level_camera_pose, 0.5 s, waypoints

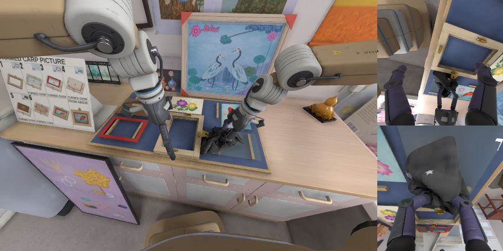R 134 404 313, -34 94 6, -16 0 -99, 0, tips 0 -14 143, 0 2 143. L -58 312 251, 17 98 3, -18 0 98, 126, tips 0 80 143, 0 -79 144. Base. Head -10 47. Camera 445, 0 73 68, 100 0 0
R534601328466594506484500401000t500500500i500500500 L485578313517598503482500598126t500500500i500500500 B500500500 E500500

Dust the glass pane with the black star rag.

R539602332466594506484500401000t500524487i500468476 L486578313
